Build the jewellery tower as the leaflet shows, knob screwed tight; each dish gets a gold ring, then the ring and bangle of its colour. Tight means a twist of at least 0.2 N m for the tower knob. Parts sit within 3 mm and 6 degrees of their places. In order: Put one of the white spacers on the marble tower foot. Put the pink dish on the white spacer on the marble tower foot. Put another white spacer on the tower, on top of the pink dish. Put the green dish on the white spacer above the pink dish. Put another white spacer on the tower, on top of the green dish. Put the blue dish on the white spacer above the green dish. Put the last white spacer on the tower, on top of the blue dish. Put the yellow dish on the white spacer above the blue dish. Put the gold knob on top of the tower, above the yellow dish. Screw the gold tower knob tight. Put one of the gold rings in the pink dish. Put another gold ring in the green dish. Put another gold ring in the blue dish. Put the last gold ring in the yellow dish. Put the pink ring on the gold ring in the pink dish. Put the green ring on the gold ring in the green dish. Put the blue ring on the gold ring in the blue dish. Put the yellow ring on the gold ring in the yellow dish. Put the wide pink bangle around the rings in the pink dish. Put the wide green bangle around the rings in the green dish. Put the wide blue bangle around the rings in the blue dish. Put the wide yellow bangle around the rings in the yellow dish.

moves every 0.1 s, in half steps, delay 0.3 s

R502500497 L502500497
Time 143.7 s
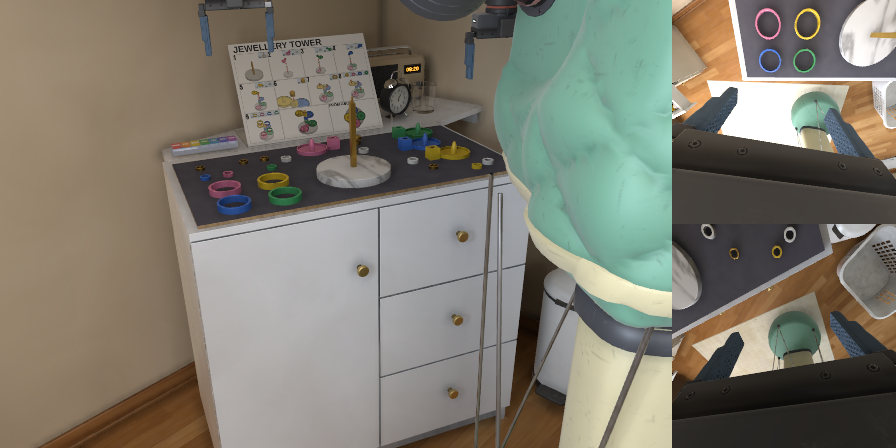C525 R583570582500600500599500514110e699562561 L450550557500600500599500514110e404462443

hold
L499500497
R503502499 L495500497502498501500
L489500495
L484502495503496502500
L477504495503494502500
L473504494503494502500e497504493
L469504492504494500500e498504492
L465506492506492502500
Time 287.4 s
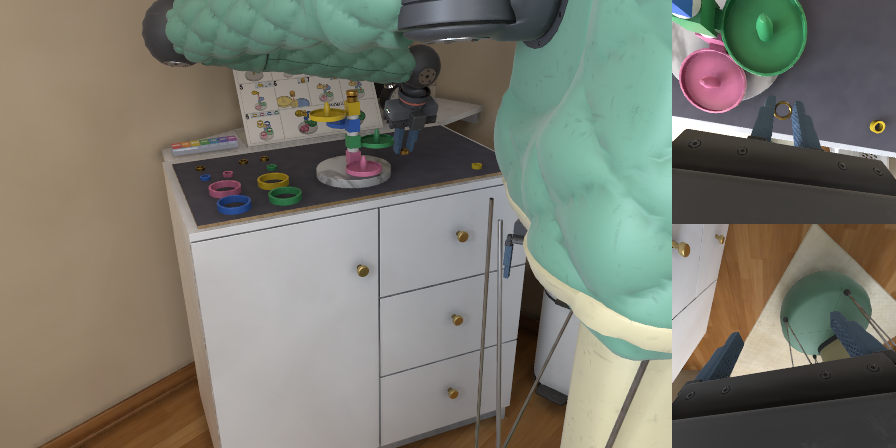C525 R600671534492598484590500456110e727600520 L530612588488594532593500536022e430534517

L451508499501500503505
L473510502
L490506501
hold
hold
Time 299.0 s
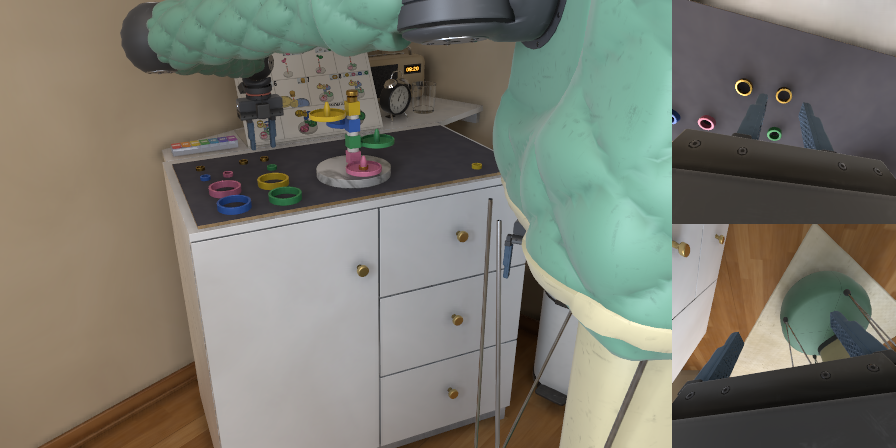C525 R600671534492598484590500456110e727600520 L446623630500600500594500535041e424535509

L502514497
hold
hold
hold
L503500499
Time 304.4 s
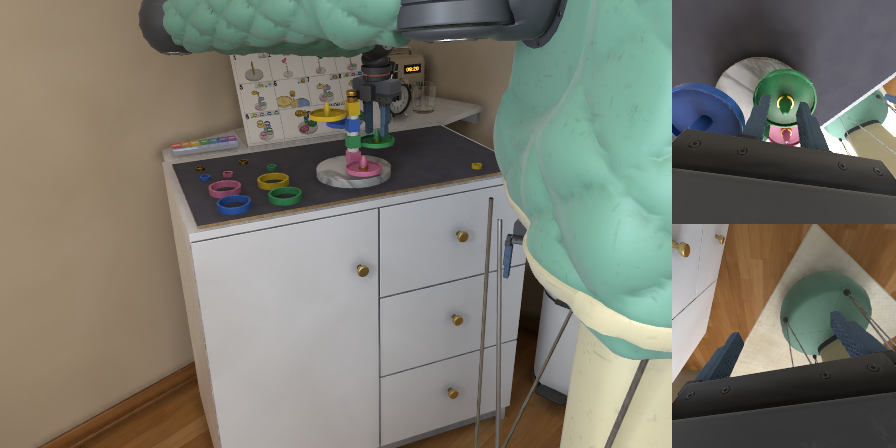C525 R600671534492598484590500456110e727600520 L519606604500600500578500437034e430529518

L433414533503490499500
L422428533503490499500
L410446532
L403484525500502500500e486494481
L400520519499510502500e488504482
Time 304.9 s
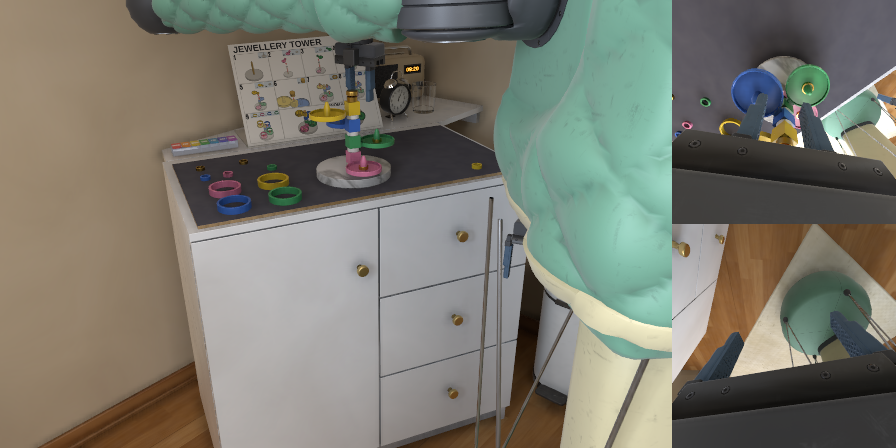C525 R600671534492598484590500456110e727600520 L508586611501600502582500442041e426520515

L393548514499514502500e485512479
L393562514499516502500e489522481
L396568514499518502500e493526486
L398568515499518502500e499526494
L395576515499518502500e500530496
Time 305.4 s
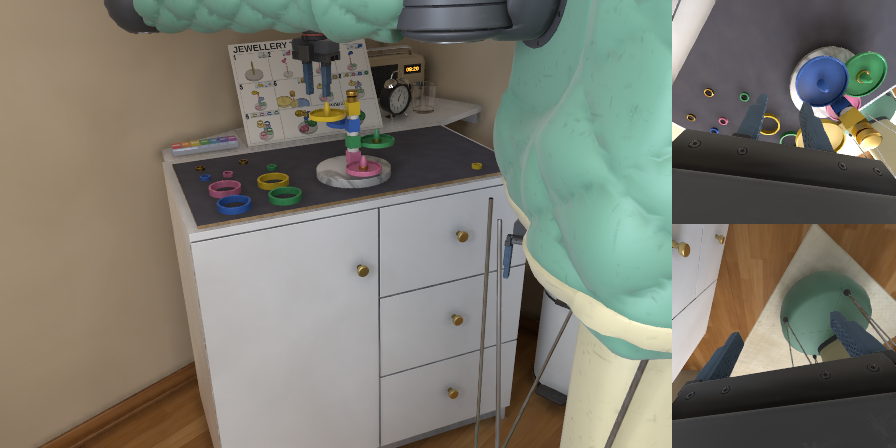C525 R600671534492598484590500456110e727600520 L481587617501600501578500438041e420519507

L396570516502516501500e503528499
L396572516502518501500e507530507
L399570516502518501500e512530515
L408566514501516503500
L421556511501512503500
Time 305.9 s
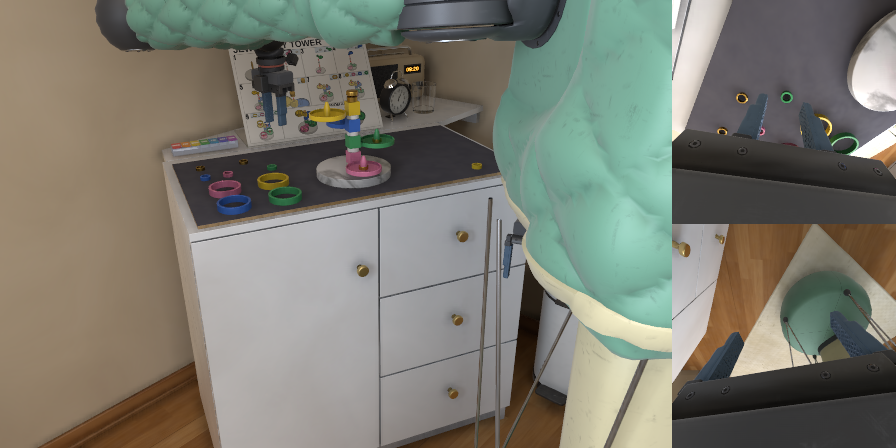C525 R600671534492598484590500456110e727600520 L454605621501600500568499426041e418525502

L448540507
L469524504502504501500
L489510502
L498502499
hold
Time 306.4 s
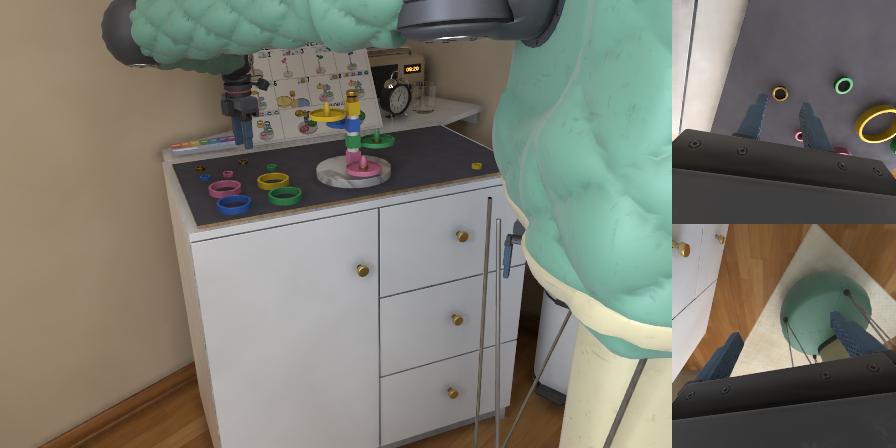C525 R600671534492598484590500456110e727600520 L434620625500600500559499420041e419531503

hold
L504508498
L504520498
L504534498
L503542499
L503538499e518518524
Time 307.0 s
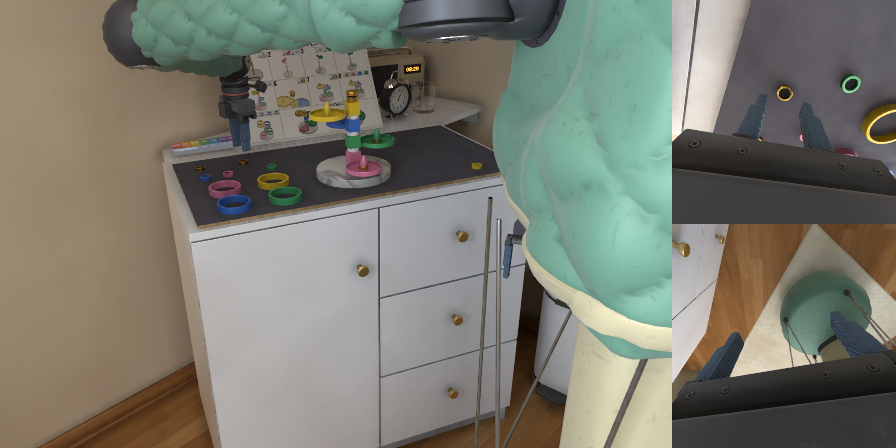C525 R600671534492598484590500456110e727600520 L433621625500600500559500419041e419532503

L502526497500500500477e515508521
L502512497e512508518
hold
hold
L501500498
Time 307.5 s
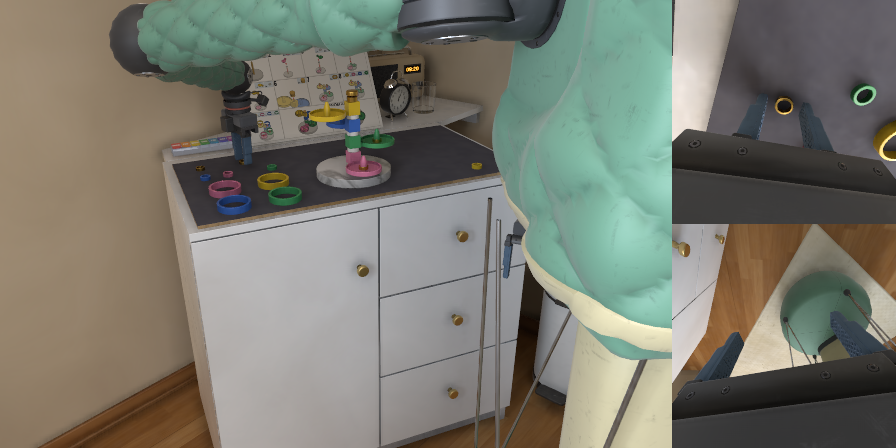C525 R600671534492598484590500456110e727600520 L433630625500600500559500419041e421535505

hold
L501500498500500500495
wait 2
L501490498
L504478498
L515462495502496501500
L532448492500490500500
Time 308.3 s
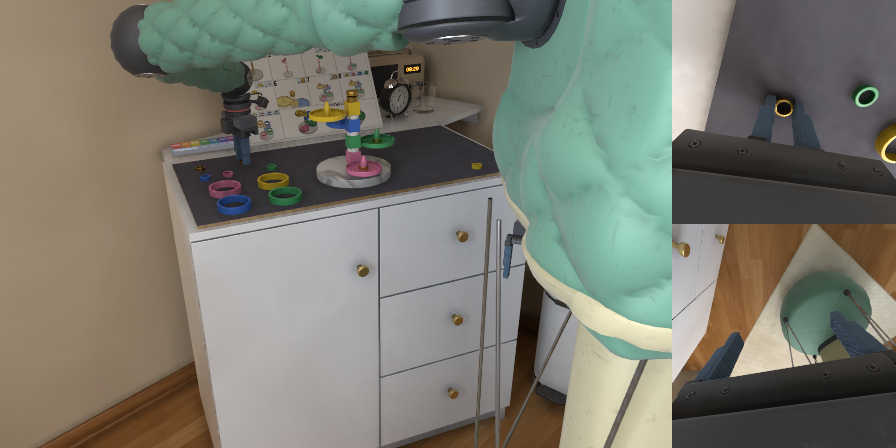C525 R600671534492598484590500456110e727600520 L433630625500600500559500419022e421536505

L558438488500482500500
L580432483500474500500e501474510
L597436479499468502500e504476512
L605434477498464499500e506478516
L611436476498462499500e510482521
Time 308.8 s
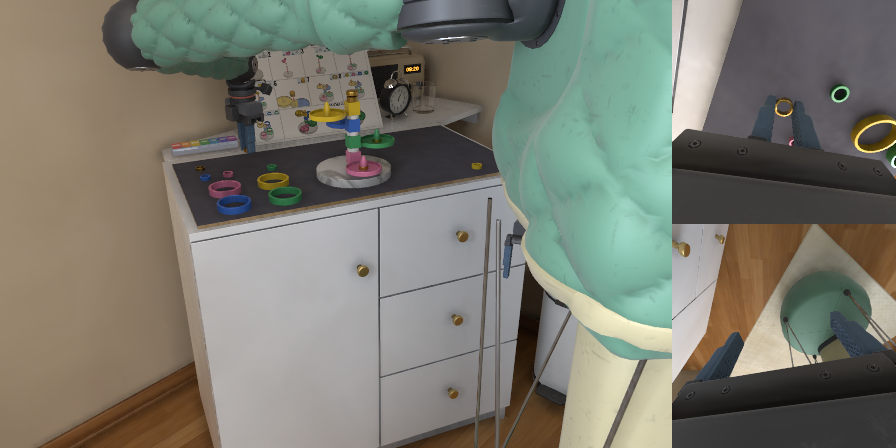C525 R600671534492598484590500456110e727600520 L439620624500600501564500423022e419532502

L608436477498464499500e512482522
L611434476500464500500e516482530
L610436478500462500500e518480531
L610436478498462499500
L607438479499464497500
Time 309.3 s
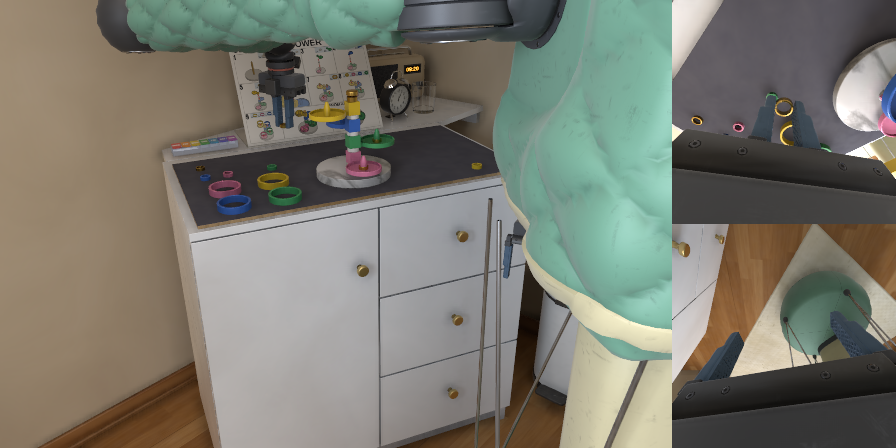C525 R600671534492598484590500456110e727600520 L465604618499600500585501447022e418525503

L592456479500470500500
L576476482500476500500
L551502488498484499500
L530520493498490499500
L512526496e512508515
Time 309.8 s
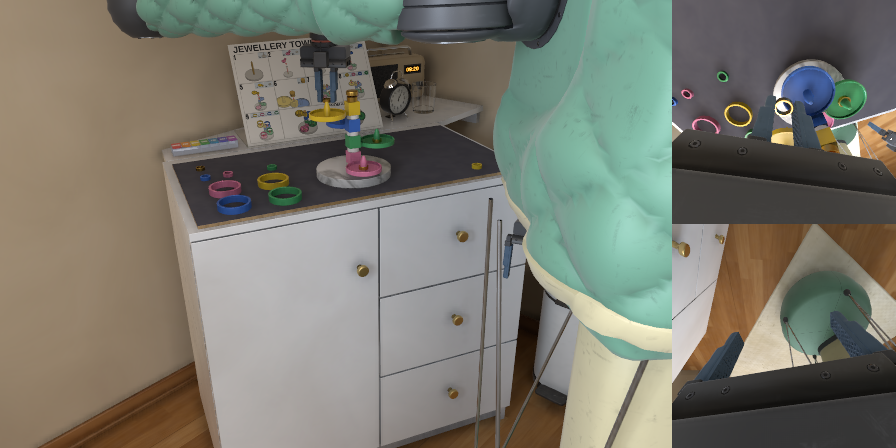C525 R600671534492598484590500456110e727600520 L492588613499600500597501476022e422521508

L504522498e508504510
hold
L502504497
hold
hold
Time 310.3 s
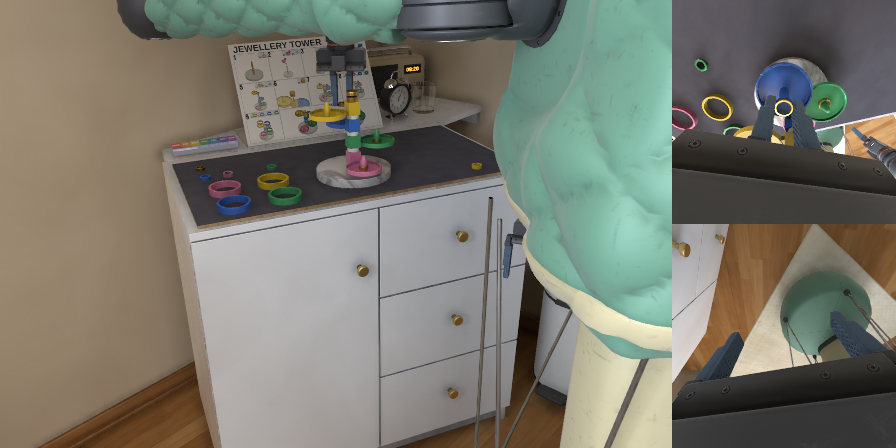C525 R600671534492598484590500456110e727600520 L499592612500600499599500484022e424522511

L501506498
L501512498
L503520499
L503526499503500499500
L503532499
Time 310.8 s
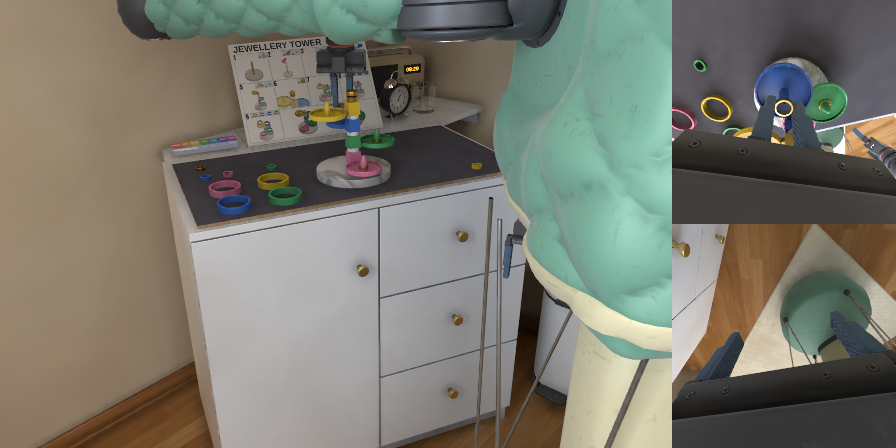C525 R600671534492598484590500456110e727600520 L499592612500600499599500484022e424522511

L502532497
L502524497
L501516498500500500512
hold
hold
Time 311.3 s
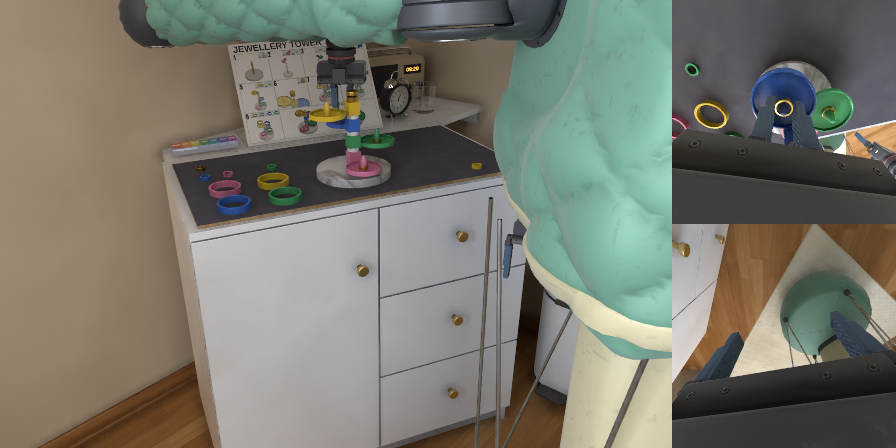C525 R600671534492598484590500456110e727600520 L499600612500600500599500484022e424526511

hold
hold
hold
L500496504
L497490512
L489480524
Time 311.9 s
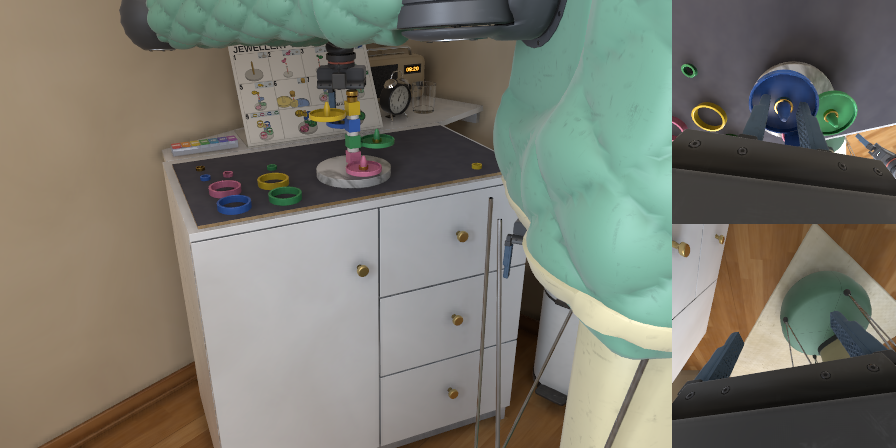C525 R600671534492598484590500456110e727600520 L499601612500600500599500484034e424526511

L481472533499500502507
L464470537502500501500e511484516
L446474532e503482507
L420490517
L401504505
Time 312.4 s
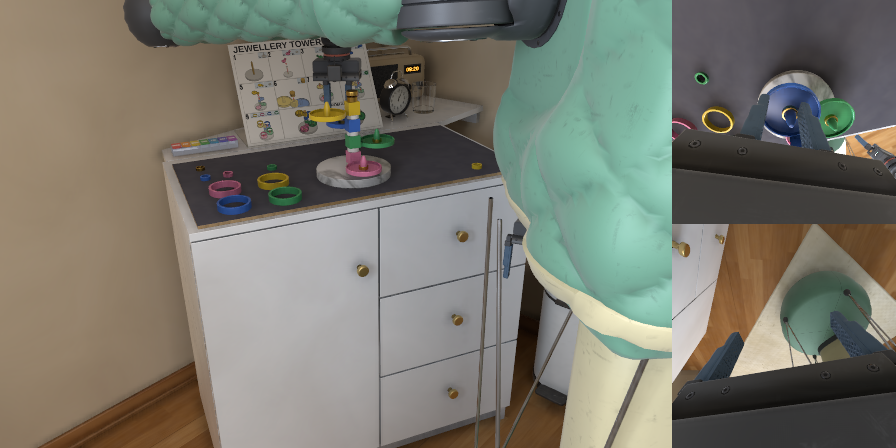C525 R600671534492598484590500456110e727600520 L496597618500600500599500484041e425525513

L390522493
L383530489e476508463
L384538484e478506464
L388536485502498501500
L385538483
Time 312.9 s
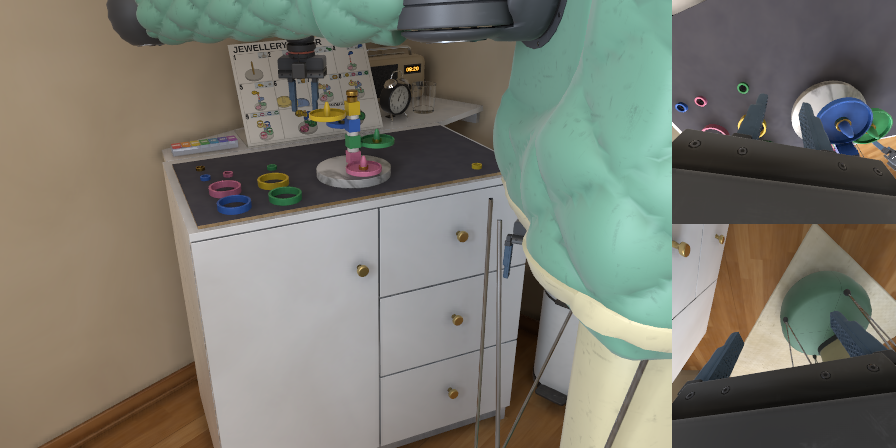C525 R600671534492598485590500456110e727600520 L472597621500600501599500484041e421524507

L385538483
L382538483500498500500e490510482
L384538484
L386536488
L389540490499500502500
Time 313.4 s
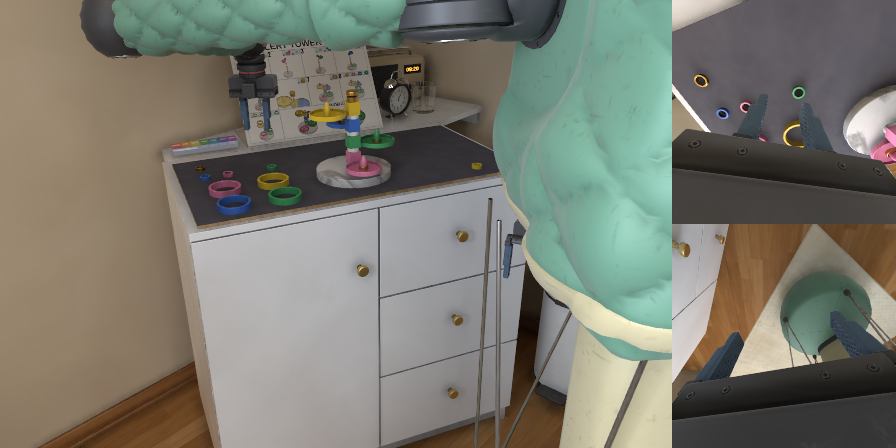C525 R600671534492598484590500456110e727600520 L442607617500600501599500485041e414526496

L397540493
L416536498499502502500e514516523
L443526499
L468516498
L488508497
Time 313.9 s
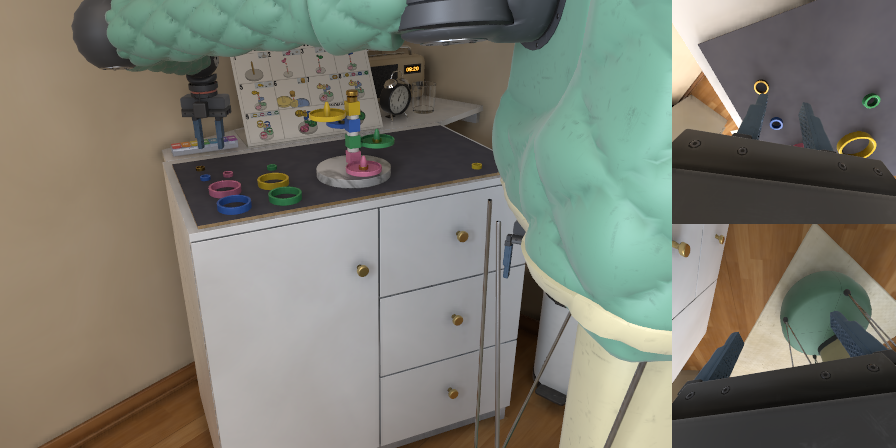C525 R600671534492598484590500456110e727600520 L414617615501600500599499485041e412530491

hold
hold
hold
L503508499
L503518499
L503532499
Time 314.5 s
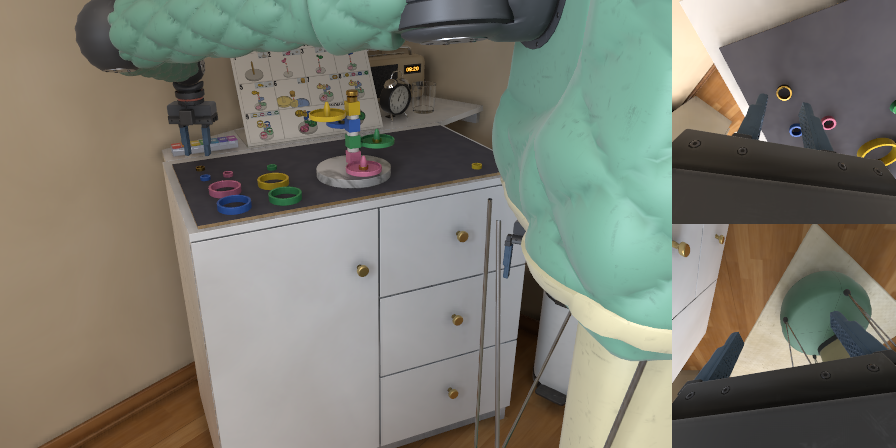C525 R600671534492598484590500456110e727600520 L407620615500600500599500485041e413531492

L503540499
L503538499
L501528498502500501477
L501512498
L502504497
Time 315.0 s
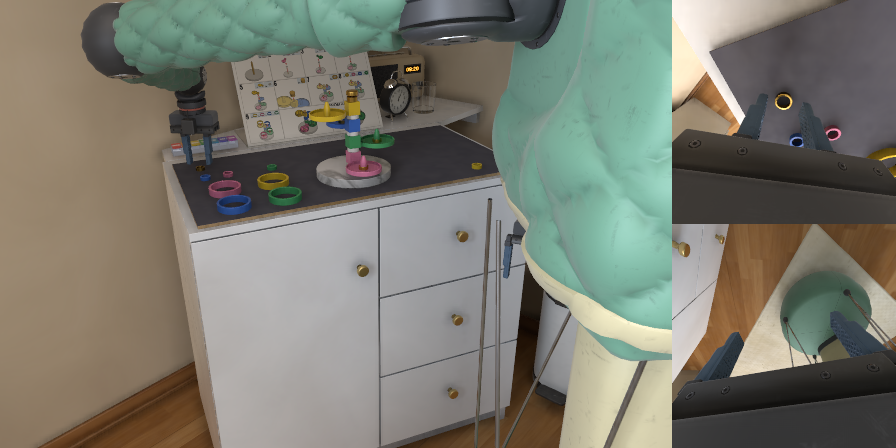C525 R600671534492598484590500456110e727600520 L407628615500600500599500485041e414534494

L502500497
hold
hold
L503500499500500500494
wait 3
L501492498
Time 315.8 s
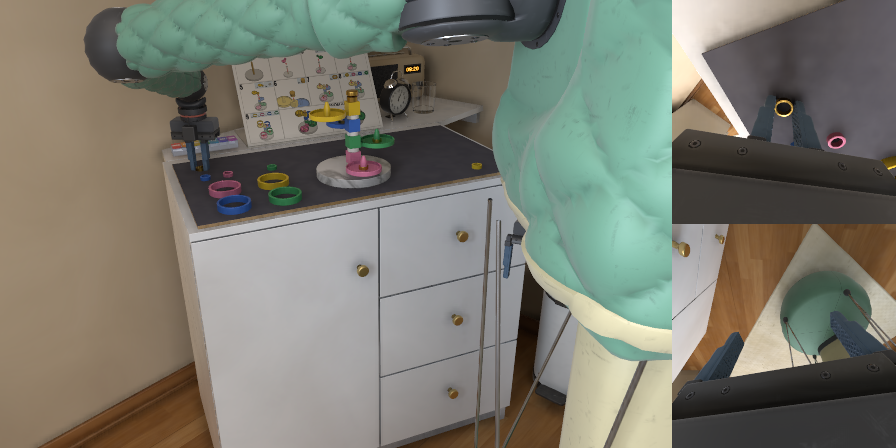C525 R600671534492598484590500456110e727600520 L407630615500600500599500485022e415535494

L504482498
L513464494e501484510
L528450490
L551438483
L575436477
L591436473
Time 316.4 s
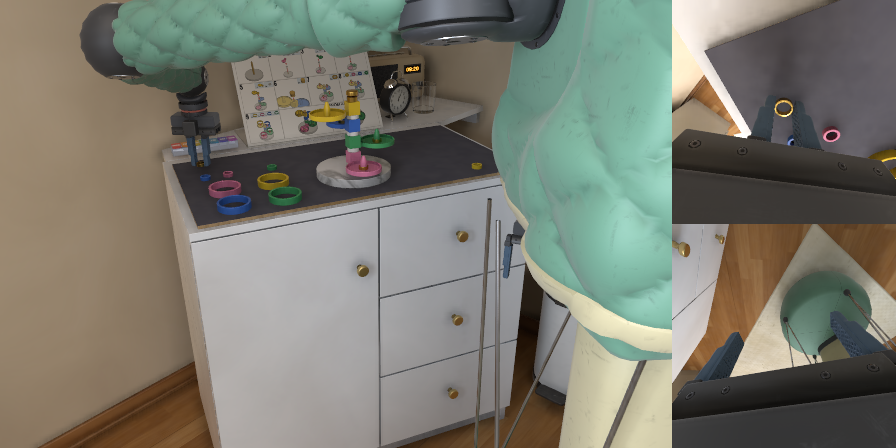C525 R600671534492598484590500456110e727600520 L409626615500600500599500485022e414534493

L601438473498502499500e494476494
L605438470
L607436471
L606438469
L606438469
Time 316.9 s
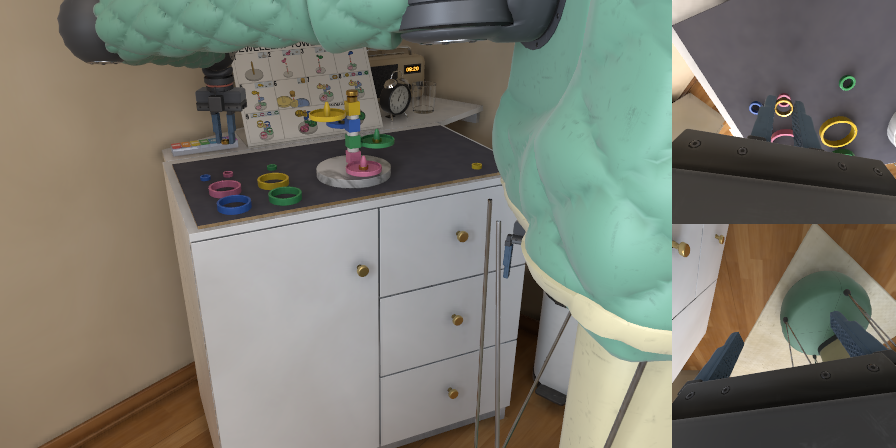C525 R600671534492598484590500456110e727600520 L429610609499600501599501484022e410527487

L605438470e504480512
L605438470e507478519
L605438470e509482523
L608438470e512482529
L608440470
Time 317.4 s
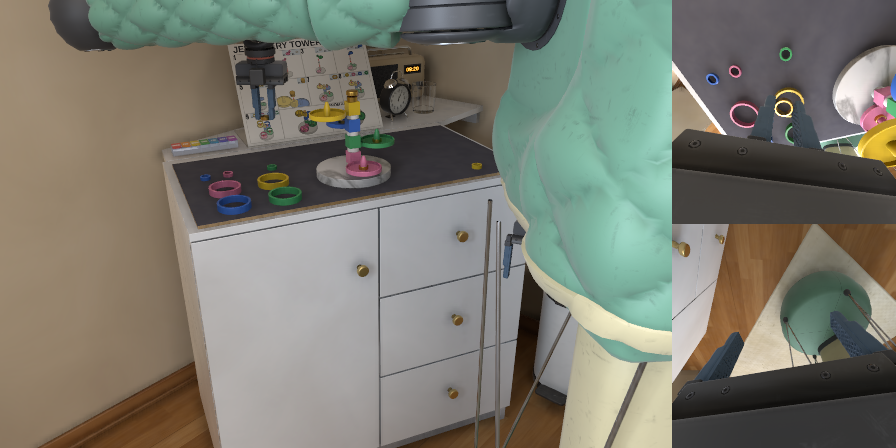C525 R600671534492598484590500456110e727600520 L456594601500600501599501484022e408522485

L603444469
L588458474
L571478479
L546504487
L527522491
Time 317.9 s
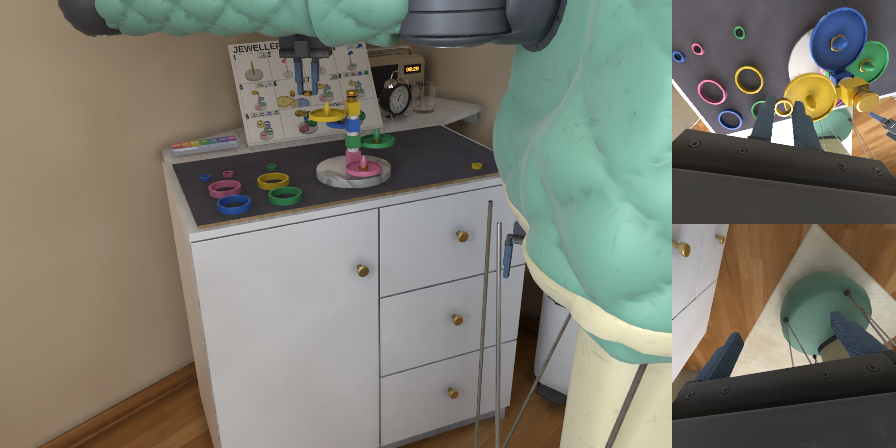C525 R600671534492598484590500456110e727601520 L482579594500600500599500484022e410517489

L510528495
L504520498
L504510498
L504504498
hold
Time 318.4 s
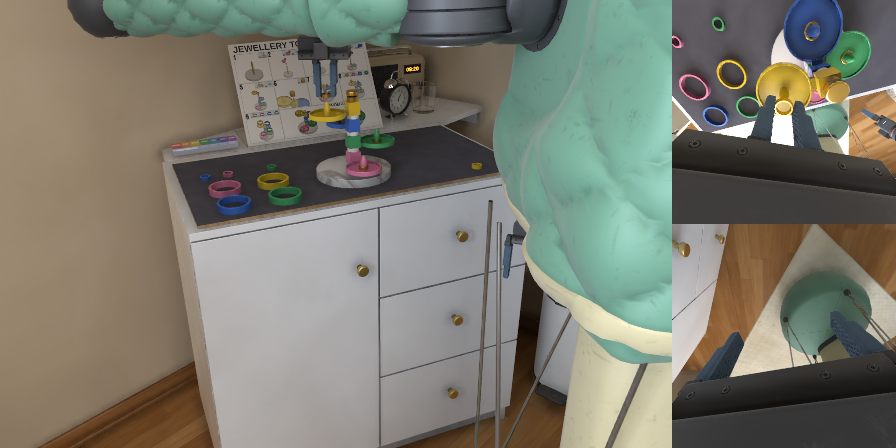C525 R600671534492598484590500456110e727601520 L490582592500600500599500484022e412518493

hold
L501504498
L501510498
L501520498
L501526498e507504512
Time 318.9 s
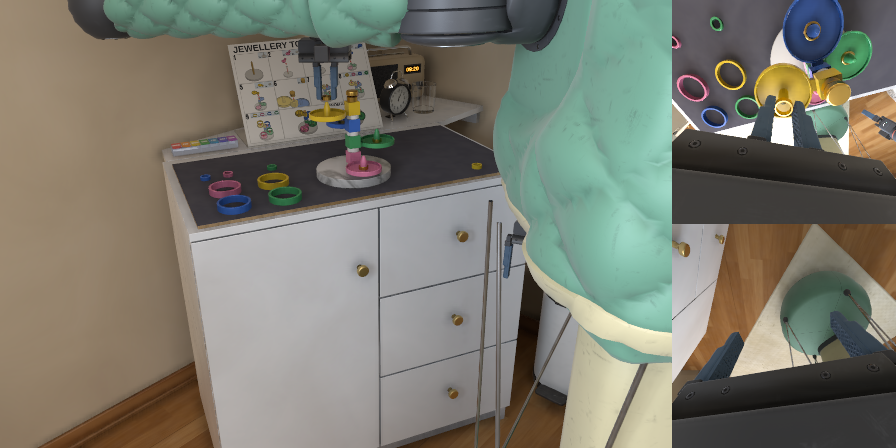C525 R600671534492598484590500456110e727601520 L490582592500600500599500484022e412519493

L501532498
L503532499
L504528498
L501516498500498500512
L501506498
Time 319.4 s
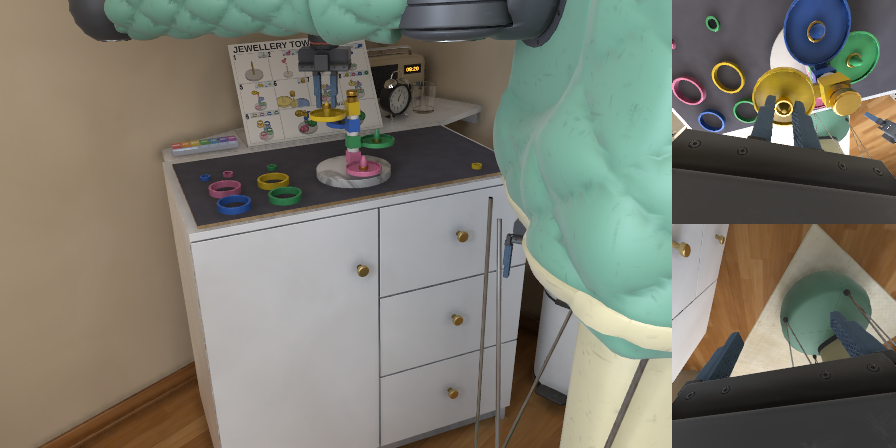C525 R600671534492598484590500456110e727600520 L490589592500600500599500484022e412520493

hold
hold
hold
hold
L498494492502502501500
L492484483504504500509
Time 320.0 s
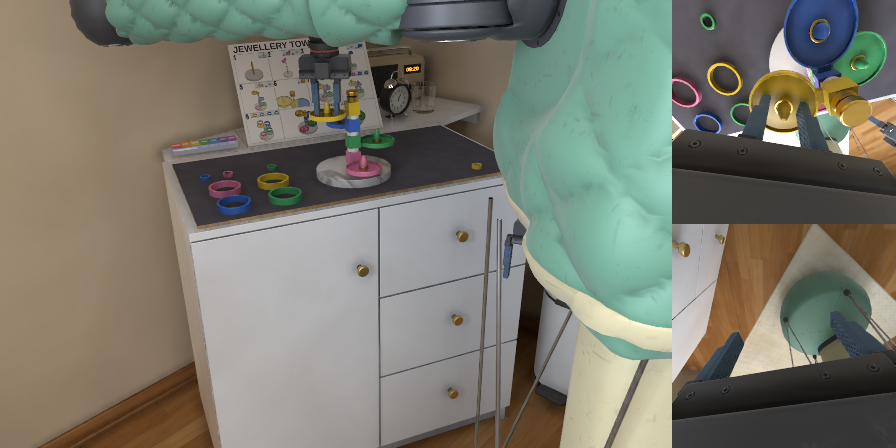C525 R600671534492598484590500456110e727600520 L490591592500600500599500485034e412521493

L477470473510506499500
L460462469517508496500
L437468476522508495500
L422486488528506494500
L406516506529500495500e472504415
L400542521528496494500e480504432
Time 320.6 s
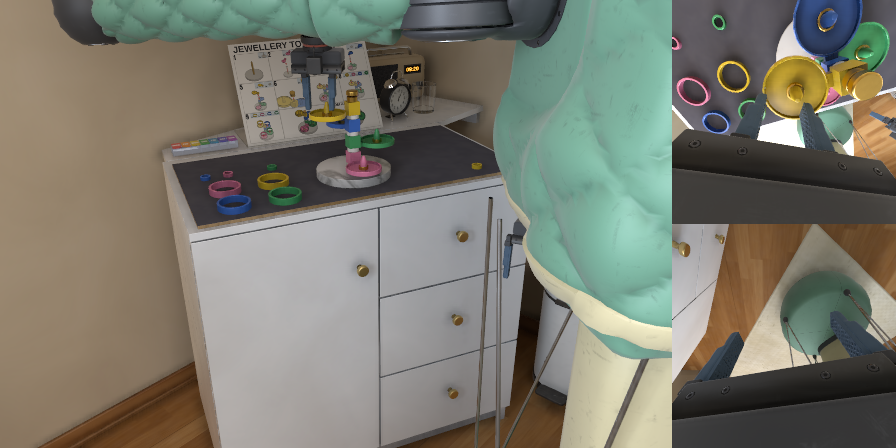C525 R600671534492598484590500456110e727600520 L485586588501600507598500481043e408519484

L401558531522494495500
L405564534519494496500
L407570533
L407576533507496500500
L412576533502498501500
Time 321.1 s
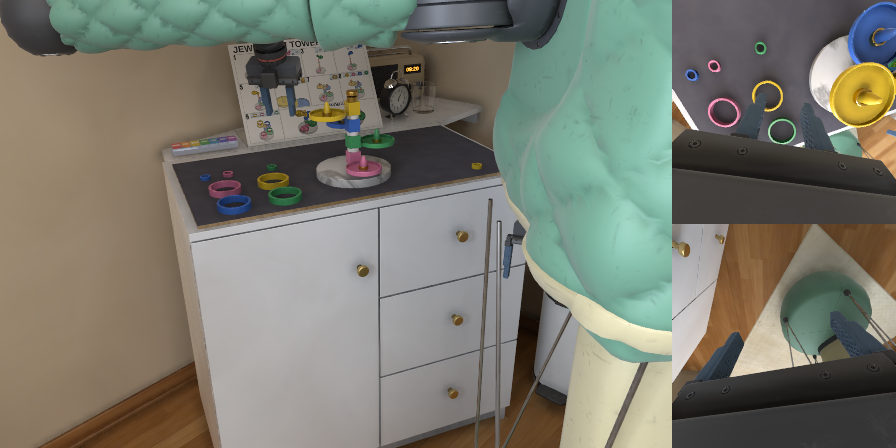C525 R600671534492598485590500456110e727600520 L462591590506596529598500481043e401520463

L412578533
L426568530499498502500e510516535
L439560527
L460540522
L478528512
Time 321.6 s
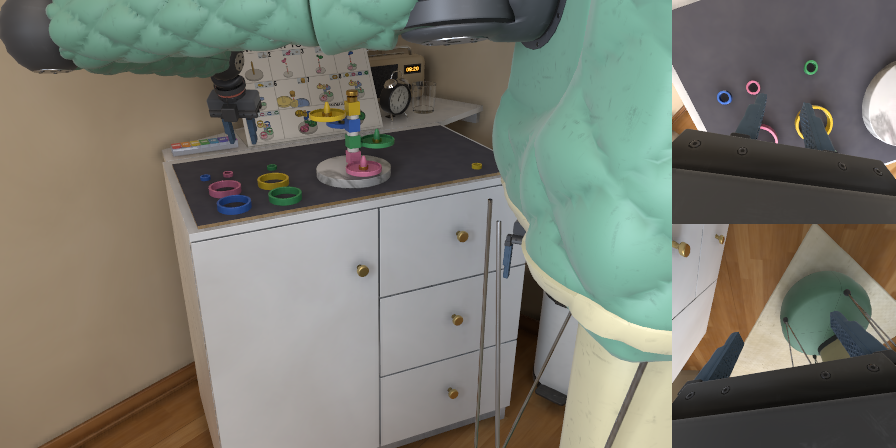C525 R600671534492598484590500456110e727600520 L437610599506594534599500483043e401526462

L492510505
L500502500
hold
hold
L503508499
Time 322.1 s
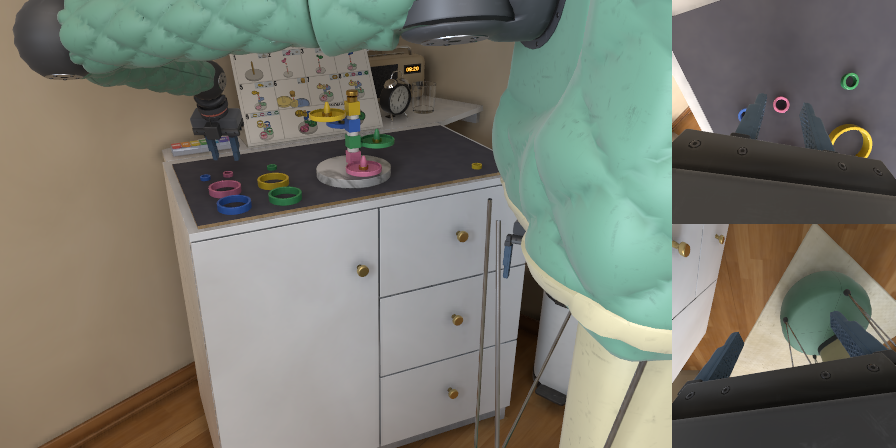C525 R600671534492598484590500456110e727600520 L427620604505594534599500484043e403528467

L503518499500498500500
L503534499
L501542498
L501538498
L503526499500500500477
L504514498
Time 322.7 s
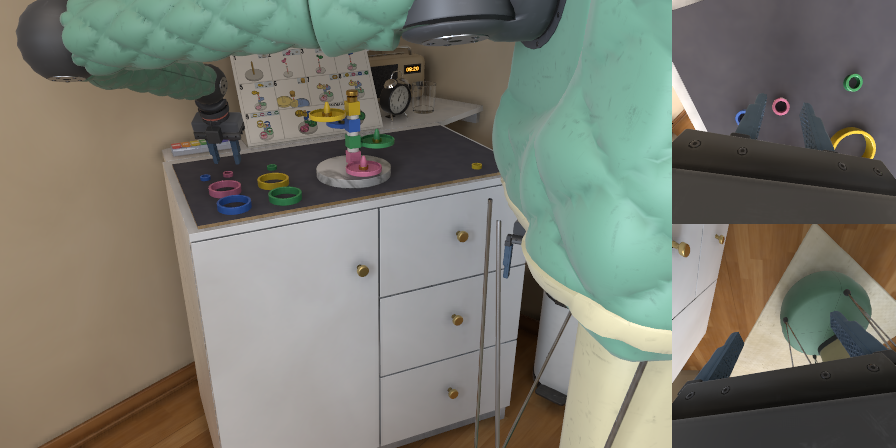C525 R600671534492598484590500456110e727600520 L427623604505594534599500485043e403529468

hold
L501500498
hold
hold
L501500498502500501493
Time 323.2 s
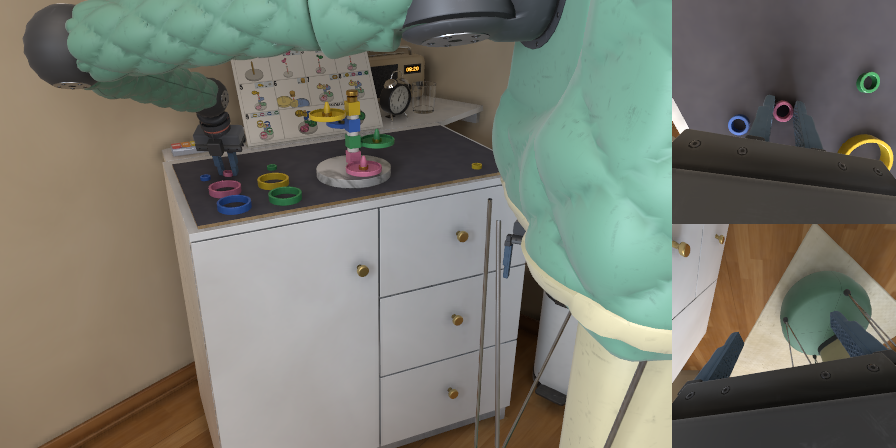C525 R600671534492598484590500456110e727600520 L427629604505594533599500485024e404532469

L501500498502500501504
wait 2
L504490498
L508478495
L519464486501500498500
L535454475504500498500
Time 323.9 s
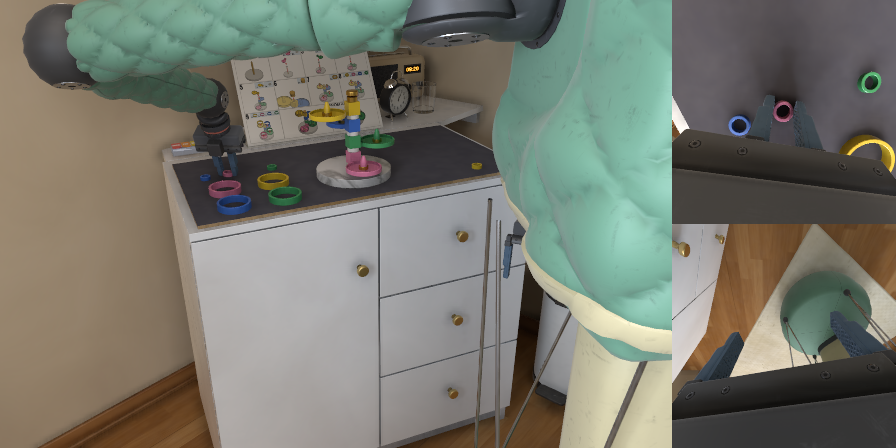C525 R600671534492598484590500456110e727600520 L427630604505594534599501485025e404532469

L558450459506500499500
L578452446508500498500e488476464
L596458440508496498500e490480467
L605462441508494498500
L612470444506490499500
